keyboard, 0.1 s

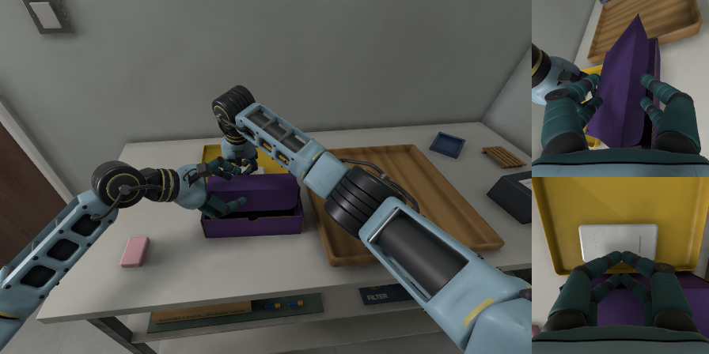R -67 451 525, -2 96 26, 100 0 6, 0, tips 19 -5 130, 19 8 130, -19 7 131, -19 -6 130. L -70 387 384, 74 51 45, 20 47 -86, 51, tips 19 34 131, 19 -34 131, -19 -34 131, -19 37 131. Base. Head -16 42. Camera 520, 0 68 74, 100 0 0

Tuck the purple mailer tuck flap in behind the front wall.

L> f1 k1 x6 thumb 0 -4 0 index 0 6 -1 middle 0 6 -1 ring 0 -6 -1
